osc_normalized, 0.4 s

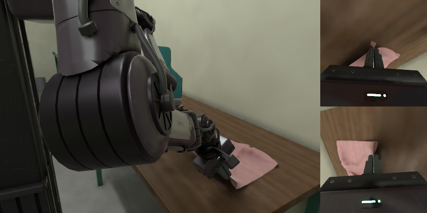R 414 -110 51, 56 9 -82, -80 -20 -57, 2. L 384 78 53, 51 8 -86, 49 79 36, 2. Base. Camera 51 -548 446, 32 89 -33, 94 -34 0

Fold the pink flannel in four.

[-0.131, -0.019, -0.129, 0.009, 0.020, -0.021, 0.98, -0.130, -0.024, -0.129, -0.005, 0.021, -0.002, 1.00, 0.000, 0.000, 0.000]
